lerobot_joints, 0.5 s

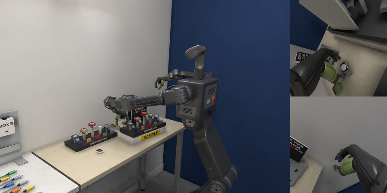R joints 96 74 -87 119 -131 57 -123, 538 -312 287, 38 0 -93, 93 0 38, 16, tips 15 31 125, 24 62 125, 6 62 125, -10 40 66, -22 39 59. L joints 74 24 -83 46 118 -79 -111, 571 134 53, 17 -11 -98, 53 85 0, 54, tips 15 -13 124, 23 -81 125, 6 -81 125, -10 -40 66, -21 -39 60. Torso joints 473. Base. Camera -523 1310 657, 58 -78 -23, -80 -60 3
{"right_j1.pos": 96.1, "right_j2.pos": 73.9, "right_j3.pos": -87.3, "right_j4.pos": 119.0, "right_j5.pos": -131.1, "right_j6.pos": 57.3, "right_j7.pos": -122.9, "right_grip.pos": 16, "right_thumb_x.pos": 15.2, "right_thumb_y.pos": 31.3, "right_thumb_z.pos": 124.6, "right_index_x.pos": 23.5, "right_index_y.pos": 62.0, "right_index_z.pos": 125.2, "right_middle_x.pos": 6.5, "right_middle_y.pos": 62.2, "right_middle_z.pos": 125.4, "right_ring_x.pos": -9.9, "right_ring_y.pos": 39.9, "right_ring_z.pos": 66.0, "right_little_x.pos": -21.6, "right_little_y.pos": 38.9, "right_little_z.pos": 59.5, "left_j1.pos": 74.1, "left_j2.pos": 23.6, "left_j3.pos": -83.0, "left_j4.pos": 46.0, "left_j5.pos": 118.4, "left_j6.pos": -78.9, "left_j7.pos": -111.1, "left_grip.pos": 56, "left_thumb_x.pos": 15.2, "left_thumb_y.pos": -12.6, "left_thumb_z.pos": 124.4, "left_index_x.pos": 23.3, "left_index_y.pos": -81.2, "left_index_z.pos": 125.4, "left_middle_x.pos": 5.9, "left_middle_y.pos": -81.5, "left_middle_z.pos": 124.9, "left_ring_x.pos": -9.7, "left_ring_y.pos": -40.1, "left_ring_z.pos": 66.2, "left_little_x.pos": -21.5, "left_little_y.pos": -39.2, "left_little_z.pos": 60.0, "t1.pos": 473.1, "forward.pos": 0.0, "left.pos": 0.0, "turn_left.pos": 0.0}

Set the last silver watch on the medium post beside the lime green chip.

{"right_j1.pos": 96.1, "right_j2.pos": 73.9, "right_j3.pos": -87.3, "right_j4.pos": 119.0, "right_j5.pos": -131.1, "right_j6.pos": 57.3, "right_j7.pos": -122.9, "right_grip.pos": 17, "right_thumb_x.pos": 15.3, "right_thumb_y.pos": 31.2, "right_thumb_z.pos": 124.6, "right_index_x.pos": 23.5, "right_index_y.pos": 61.5, "right_index_z.pos": 125.1, "right_middle_x.pos": 6.5, "right_middle_y.pos": 62.3, "right_middle_z.pos": 125.5, "right_ring_x.pos": -9.9, "right_ring_y.pos": 39.9, "right_ring_z.pos": 65.9, "right_little_x.pos": -21.4, "right_little_y.pos": 38.8, "right_little_z.pos": 59.5, "left_j1.pos": 72.9, "left_j2.pos": 23.2, "left_j3.pos": -82.8, "left_j4.pos": 45.2, "left_j5.pos": 117.7, "left_j6.pos": -77.6, "left_j7.pos": -111.8, "left_grip.pos": 56, "left_thumb_x.pos": 15.1, "left_thumb_y.pos": -12.1, "left_thumb_z.pos": 124.3, "left_index_x.pos": 23.3, "left_index_y.pos": -81.4, "left_index_z.pos": 125.4, "left_middle_x.pos": 5.9, "left_middle_y.pos": -81.6, "left_middle_z.pos": 124.9, "left_ring_x.pos": -9.8, "left_ring_y.pos": -40.1, "left_ring_z.pos": 66.3, "left_little_x.pos": -21.3, "left_little_y.pos": -39.2, "left_little_z.pos": 60.1, "t1.pos": 473.1, "forward.pos": 0.0, "left.pos": 0.2, "turn_left.pos": 0.0}
